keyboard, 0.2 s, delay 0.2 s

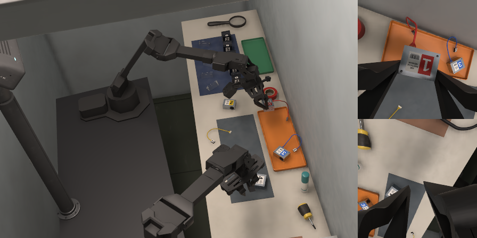R 29 1296 872, 6 100 6, -79 8 -61, 22. L 133 1324 1269, 34 93 -13, 8 -16 -98, 49. Camera 1449, -10 73 68, 99 14 0

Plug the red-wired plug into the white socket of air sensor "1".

L> f35 w2 i1 e1 l1 x10
